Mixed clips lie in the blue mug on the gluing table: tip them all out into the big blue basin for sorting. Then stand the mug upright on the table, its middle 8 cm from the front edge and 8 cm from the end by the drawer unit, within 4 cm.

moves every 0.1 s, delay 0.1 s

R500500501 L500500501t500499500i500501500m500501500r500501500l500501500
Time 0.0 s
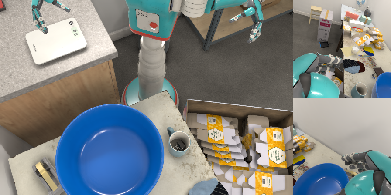C566 R443635363567554448435508424063t510492581i514569582m503570583r492570580l481569568e420660422 L567653370429542443431475568063t510508581i514431582m503430583r492430580l481431568e594676431

L499502498499502498500t500489501i500512501m500512500r500512500l500509504
L498507492497504496500t500483503i500509502m500506500r500508500l500505503
R500499502 L496513484496507492500t500495500i500503500m500504500r500504500l500502501
L494518478494510489500t500499499i500502499m500504500r500504500l501503501
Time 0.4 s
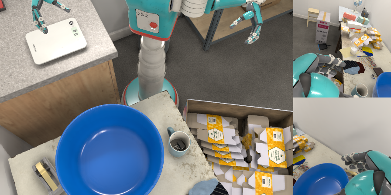C566 R443635363567554448435508424063t510492581i514569582m503570583r492570580l481569568e420660422 L566655367429543445433479571047t510496583i514440584m503438583r492438580l481437570e594677430

L492521474493512487500t500503499i500501499l500502501
L492523474493513487500t500499500i500503500l500503501
L491523474493513487500t501481498i500509500m500505499r500501500l500502501
L491522474493513487500t503461488i500520497m500510498
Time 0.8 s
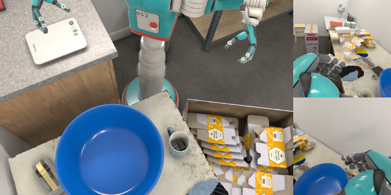C566 R443635363567554448435508424063t510492581i514569582m503570583r492570580l481569568e420660422 L563664356428552453445498583045t510497583i514441583m503442583r492442580l482440571e594679427

L490522475493512486500t500490499i500506500m500503500
L489523475493512486500t499516501i500492500m500496501
L488524476493513487500
L488524477493513487500
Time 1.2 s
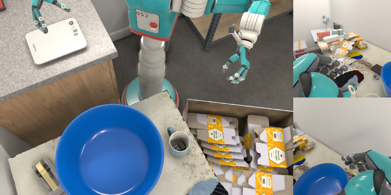C566 R443635363567554448435508424063t510492581i514569582m503570583r492570580l481569568e420660422 L559675345432562461462516591030t510485582i514447583m503444583r492442580l482441572e595679422

L487524478493512487500
L486525479493512487500
L485526481493512486500
L485527483493512486500
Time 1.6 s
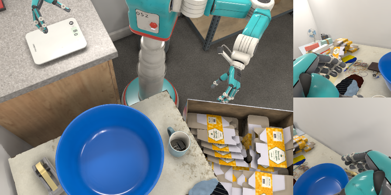C566 R443635363567554448435508424063t510492581i514569582m503570583r492570580l481569568e420660422 L553686335438570466484531594044t510496582i514442583m503442583r492442580l482441572e595676413

L485528485493513487500
L485529487493513487500
L485530490493513487500
L486531492493512487500
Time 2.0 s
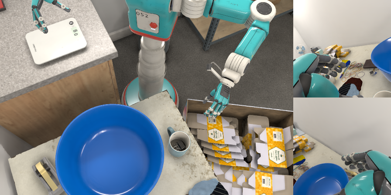C566 R443635363567554448435508424063t510492581i514569582m503570583r492570580l481569568e420660422 L547698329446579470509541591044t510496582i514442583m503442583r492442580l482441572e594675403

L487532494493512487500
L487533496493513486500
L488533498493512486500
L489533499493512487500
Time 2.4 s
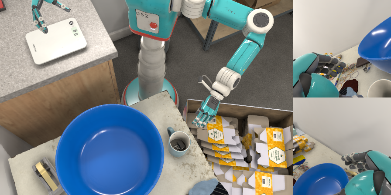C566 R443635363567554448435508424063t510492581i514569582m503570583r492570580l481569568e420660422 L542713326457585470534546582044t510496582i514442583m503442583r492442580l482441572e591675394

L490532500494512488500
L491530501494511489500e489513486
L492525502495509491500e491515491
L494520503496506493500
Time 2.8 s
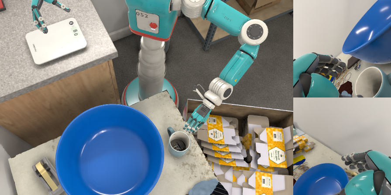C566 R443635363567554448435508424063t510492581i514569582m503570583r492570580l481569568e420660422 L538726325467589469555545571044t510496582i514442583m503442583r492442580l482441572e587678388

L497512502497504495500
L499505502
hold
hold
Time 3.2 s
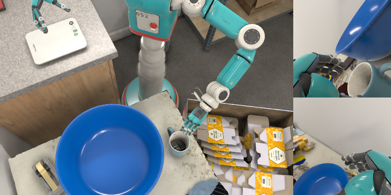C566 R443635364567554448435508424063t510492581i514569582m503570583r492570580l481569568e420660422 L537731325470590468561544566044t510496582i514442583m503442583r492442580l482441572e586682386

hold
L499500503
L499500504
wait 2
L499499502
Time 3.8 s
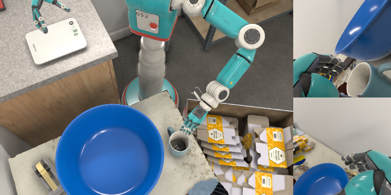C566 R443635363567554448435508424063t510492581i514569582m503570583r492570580l481569568e420660422 L537731326470590468561544566044t510496582i514442583m503442583r492442580l482441572e586682387

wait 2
L497504496502500498500t500494500i500503500m500501500r500504500l500504500
L496510490504500497500t501480497i500510499m500505499
L496516486505500495500t500492500i500504500m500502500r500504500l500503500
L497521488505500495500t502478494i500513498m500509498
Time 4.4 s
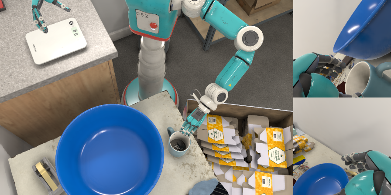C566 R443635364567554448435508424063t510492581i514569582m503570583r492570580l481569568e420660422 L536733323472591470562541568035t510490582i514446582m503443583r492445580l482444572e583681383

L498523494503500496500t500508501i500498500m500502500
L500525500
L501525503t499517503
L501523503t499512502i500497501
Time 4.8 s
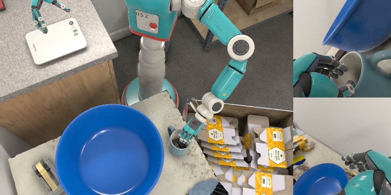C566 R443635364567554448435508424063t510492581i514569582m503570583r492570580l481569568e420660422 L535742320477594475564534569023t510482581i514449582m503448582r492446580l482444572e577684377

L501522503t502514501
L502523503t503503501i500505500m500505500r500505500l498512502
Lt505499501i500505500l497513503
L501501498500500501500t505500502i500505500r499505500
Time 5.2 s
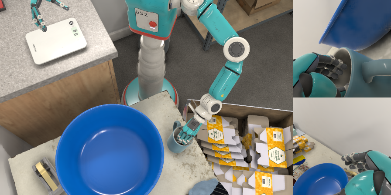C566 R443635365567553448435508424063t510492581i514569582m503570583r492570580l481569568e420660421 L535745320477593472564536568018t505476581i514447583m503448582r492447580l485435569e576688377

L502500499t504501502i500505500m500504500r499505500l497515504
Lt502500501i500505500m500504500r500505500
Lt500497500i500505500m500504500r500505500l499507501
Lt500496500i500505500m500504500r500506500l499505500
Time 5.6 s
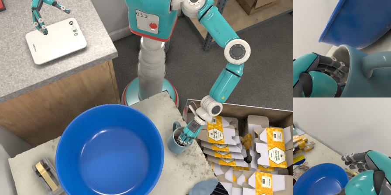C566 R443635363567554448435508424063t510492581i514569582m503570583r492570580l481569568e420660422 L535746319477593472564536568010t510474582i514454583m503454582r492454580l483448572e576688377

L497498502t500508500i500502500r500502500l500507500
L494497500t500511500i500501500l500507499
L492494499t500512500l500506500
L492490500t500509499l499502500
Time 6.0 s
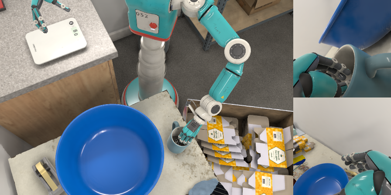C566 R443635364567554448435508424063t510492581i514569582m503570583r492570580l481569568e420660422 L534745319477593472564536568008t510477582i514458583m503458582r492458580l483456572e576688377

L494485501500500501500l499499500
L497480503t500503500
L501479507500500501500t500508500i500495500m500495500r500495500l500493500
L505481511t500503501
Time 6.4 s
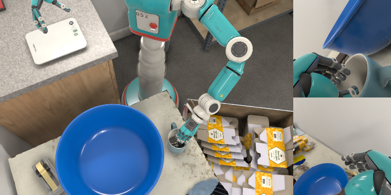C566 R443635363567554448435508424063t510492581i514569582m503570583r492570580l481569568e420660422 L532739318476593473563537568016t510485581i514458583m503458582r492458580l482457572e577685377

L507485513500500501500t500509500i500486500m500486500r500487500l499487500
L507490515r500489500l500491500
L505495513t500505500
L502498507
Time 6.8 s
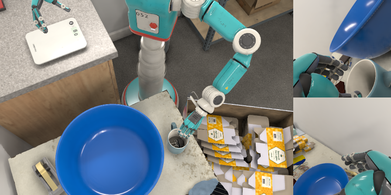C566 R443635364567554448435508424063t510492581i514569582m503570583r492570580l481569568e420660422 L535733323475593473563537569036t510493582i514446583m503446583r492446581l481445572e582680381

Ll500499500
hold
L500500502l500499500
L500501502l500499500
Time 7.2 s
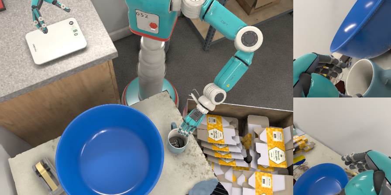C566 R443635363567554448435508424063t510492581i514569582m503570583r492570580l481569568e420660422 L535732324475593473563537568041t510495582i514443583m503443582r492443581l482443572e583680382

L500507501
L500514500
L500518500501499499500
L499520501
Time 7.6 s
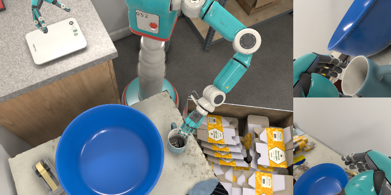C566 R443635364567554448435508424063t510492581i514569582m503570583r492570580l481569568e420660422 L535736324475593473563537569041t510495582i514443583m503443582r492443581l482442572e583682382

L499521501501500499500
L499521501
L499518501
L499516502500500499500t500497500i500503500m500503500r500503500l500503500
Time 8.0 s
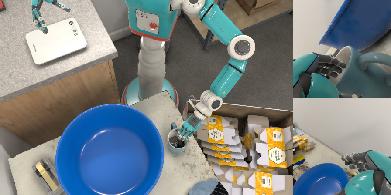C566 R443635363567554448435508424063t510492581i514569582m503570583r492570580l481569568e420660422 L535745324476594474563535569041t510495582i514443583m503443582r492443581l482442572e580688381

L499512501t501488499i500505500
L499508501t500497500i500503500m500503500
L499504502t501485498i500507499m500504500l500501500
L500502502t500504501i500499500m500501500
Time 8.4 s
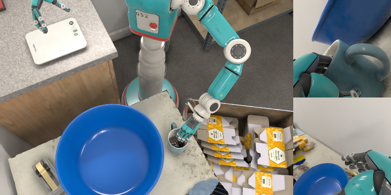C566 R443635364567554448435508424063t510492581i514569582m503570583r492570580l481569568e420660422 L535750323477594474563535569031t510488582i514447583m503446583r492446581l482444572e578692380

Li500499500
Lt499498501i500504500m500505500r500505500
Lt500496500i500505500m500505500
Lt500494500i500505500m500505500r500505500
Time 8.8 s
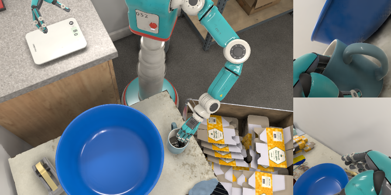C566 R443635364567554448435508424063t510492581i514569582m503570583r492570580l481569568e420660422 L535750323477594474563535569026t510487583i514450583m503450583r492449581l482444572e577692380

Lt500494500i500505500m500505500r500506500
Li500505500m500505500r500506500
Lt500495500i500505500m500505500r500506500
Lt500499499i500505500m500505500r500506500
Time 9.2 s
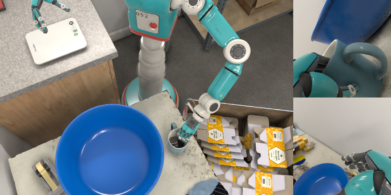C566 R443635364567554448435508424063t510492581i514569582m503570583r492570580l481569568e420660422 L535750323477594474563535569015t510481583i514457583m503456583r492456581l482445572e577692380

Lt500500499i500505500m500505500r500506500
Li500505500m500505500r500506500
Li500506500m500505500r500506500
Li500506500m500505500r500506499
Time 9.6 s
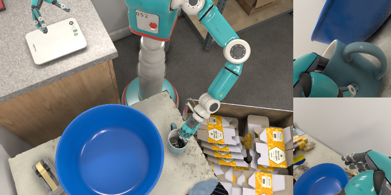C566 R443635364567554448435508424063t510492581i514569582m503570583r492570580l481569568e420660422 L535750323477594474563535569009t510481582i514462583m503462583r492463581l482445572e577692380

Li500505499m500505500
Lt501488496i499506497m500502498r500504500l499501500
Lt502476490i499509495m500504497l499502500
L500499502t504471484i499511493m500505496r501505498l500503500
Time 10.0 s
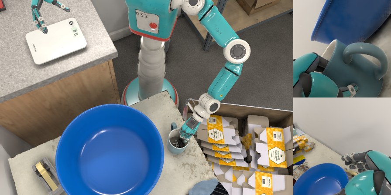C566 R443635363567554448435508424063t510492581i514569582m503570583r492570580l481569568e420660422 L535750323477594474563534569003t510480582i514468582m503467582r491467581l482445572e577692380

L499496501t503474486i499512493r502507496l500503500
L499491501t502474486i499514492m501505497r502508496l500504500
L499484502t502472484i499517491m501506497r501506496
L499478502t503469480i498519489l500503500
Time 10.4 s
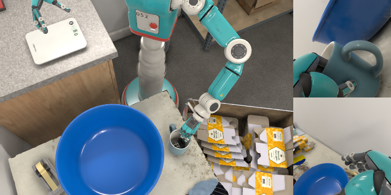C566 R443635363567554448435508424063t510492581i514569582m503570583r492570580l481569568e420660422 L535748323477594475563534569000t512477581i513467582m503469580r493469580l482449572e578691380

L499475502t503467476i498521487m500507496l500503500
L500477502i498521486l500503500
L500486502t502467475i497523486m499508495l500503500
hold
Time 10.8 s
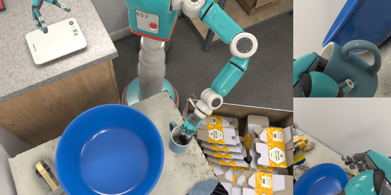C566 R443635364567554448435508424063t510492581i514569582m503570583r492570580l481569568e420660422 L535739323477594474563534569000t513476581i514467582m503469580r492470579l482453572e581685381

hold
Li497523485r500503498l500502500
hold
L500496502
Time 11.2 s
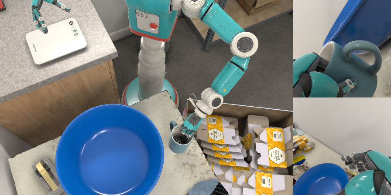C566 R443635363567554448435508424063t510492581i514569582m503570583r492570580l481569568e420660422 L535739323477594475563534569000t513476581i514467583m503470580r492470579l482455572e581684381

L500493502
L500490502499500499500t501466474r501504498l500502500
L500487502496501496500
L500484502493502491500
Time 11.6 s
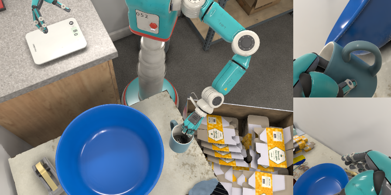C566 R443635363567554448435508424063t510492581i514569582m503570583r492570580l481569568e420660422 L535736323478594474564534569000t512476581i514467583m503470580r491470579l481456572e581682381

L500482502491503487500l501502500
L498481502490504485500
L498480501489504484500
L497480501489504484500
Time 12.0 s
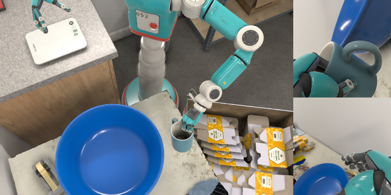C566 R443635363567554448435508424063t510492581i514569582m503570583r492570580l481569568e420660422 L535729323495593462573529562000t512477581i514467583m503470580r491470579l481457572e583680383

L496479501489504484500
L495479500489504484500t501466474r502505498l501502500
L493479500489503484500
L492480499489503484500
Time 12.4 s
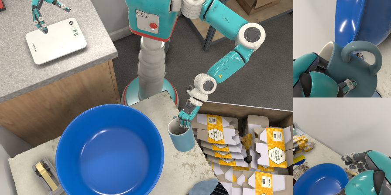C566 R443635363567554448435508424063t510492581i514569582m503570583r492570580l481569568e420660422 L534721322513584448582520553000t512477581i514467583m503470581r491470580l481458572e584678383

L490481499489504484500
L488481499489504484500t501466475r502507496l501502499
L487482498489504484500
L486484497489504484500e485495485
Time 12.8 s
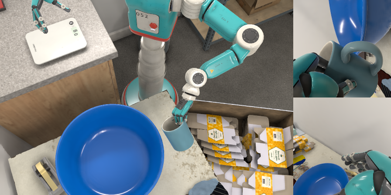C566 R443635363567554448435508424063t510492581i514569582m503570583r492570580l481569568e420660422 L530713321529570435588507547000t512477581i514468583m503470581r491469580l481460572e581676380

L485486497490504484500e483493484
L483487497489504484500e481497484
L481489497489504484500e480498484
L480491497489504484500t500466475i497521486r503508496
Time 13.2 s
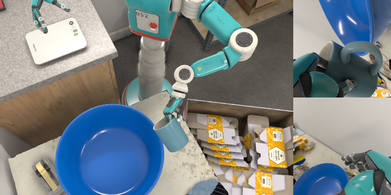C566 R443635363567554448435508424063t510492581i514569582m503570583r492570580l481569568e420660422 L524707318539551424591492541000t512477581i514468583m503470581r491469580l481460571e575674374

L479492496489503484500
L478494496489503484500
L478495496489504484500r503510494
L478495496489504484500
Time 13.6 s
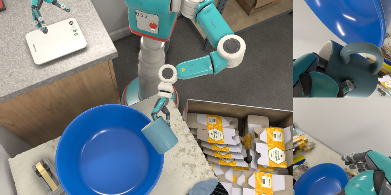C566 R443635363567554448435508424063t510492581i514569582m503570583r492570580l481569568e420660422 L515704316545529415589477539000t511477581i514468583m503469581r491469581l481460571e566674368

L478496495489504484500
L478497495489504485500
L479498496489504485500
L479498496489504484500i497520487m500509494r502510494l500501500
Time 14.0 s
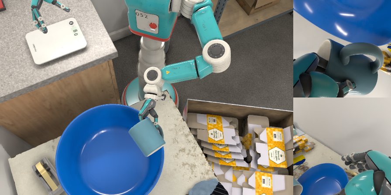C566 R443635364567554448435508424063t510492581i514569582m503570583r492570580l481569568e420660422 L505703313543505410584463539000t511477581i514468582m503469581r492468581l482460571e555674364

L479498496490504484500
L480499496490504484500e471501497
L480499496489504484500t501466475r503511493e473500499
L481499495489504484500
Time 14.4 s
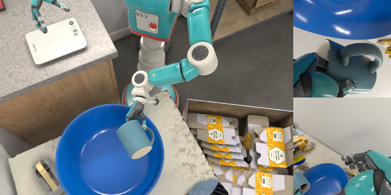C566 R443635364567554448435508424063t510492581i514569582m503570583r492570580l481569568e420660422 L496702311536481409576449541000t510477581i514468582m503469581r491468581l482461571e544675362

L482499495489504484500
L483500496489504484500
L484499496489504485500
L486499496489504485500
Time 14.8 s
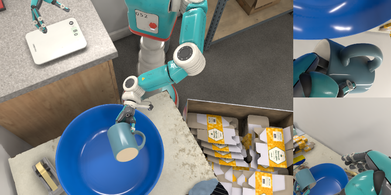C566 R443635364567554448435508424063t510492581i514569582m503570583r492570580l481569568e420659422 L487701308524460412565439545000t510477581i514468582m503470581r492468581l482461571e534676362

L488499497490504484500e485512503
L490499498491503486500e492514504
L493499498492503489500i497519488m500508495r502510494l500501500e493514503
L496499499495502493500e495509503
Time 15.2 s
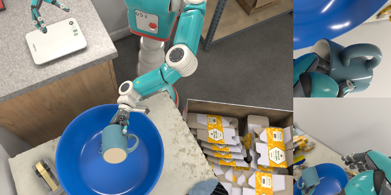C566 R443635364567554448435508424063t510492581i514569582m503570583r492570580l481569568e420660422 L481701307509444418554433551000t511477581i514468582m503470581r492469581l482461571e529680364

Le497505502
hold
hold
hold
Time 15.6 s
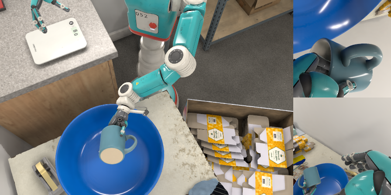C566 R443635364567554448435508424063t510492581i514569582m503570583r492570580l481569568e420659422 L480701306505442419551432552000t511477581i514468582m503470581r492469580l482462571e528683364

hold
L503498501
L504497500
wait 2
L502499502
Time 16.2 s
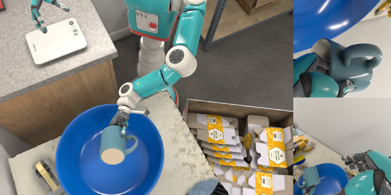C566 R443635364567554448435508424063t510492581i514569582m503570583r492570580l481569568e420659422 L481701306506442419551432552000t511477581i514468582m503470581r492469580l482462571e529682364

L503498504502499503500
L504496506505498507500
L505494507507497510500
L507494509510496513500
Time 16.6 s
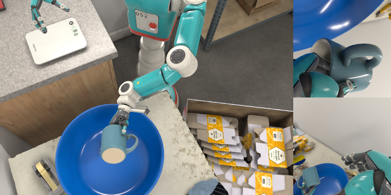C566 R443635364567554448435508424063t510492581i514569582m503570583r492570580l481569568e420659422 L481701307509445417554432551000t511477581i514468582m503470581r492469580l482462571e530682364

L509493510511496515500i497518489r501509494l500501500
L510493511511496515500
L512493512512496515500
L515493513512496515500m500508494r500507495
